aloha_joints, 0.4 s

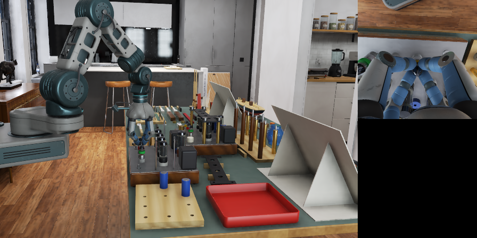R joints 63 -79 19 125 0 36 -8, 443 -55 108, 0 0 -100, 91 42 1, 12, tips 0 -16 155, 15 0 155, 0 15 156, -15 0 155. Torso joints 592. Base. Camera -113 -1197 470, 53 82 -21, 84 -54 2
[1.091, -1.379, 0.340, 2.173, -0.003, 0.624, -0.147, 0.07, 0.000, -0.016, 0.155, 0.015, 0.000, 0.155, 0.000, 0.015, 0.156, -0.015, 0.000, 0.155, 0.592, 0.000, 0.000, 0.000]

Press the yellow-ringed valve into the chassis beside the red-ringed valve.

[1.087, -1.376, 0.339, 2.169, 0.000, 0.633, -0.148, 0.08, 0.000, -0.018, 0.155, 0.018, 0.000, 0.156, 0.000, 0.018, 0.156, -0.018, 0.000, 0.155, 0.592, 0.000, 0.000, 0.000]
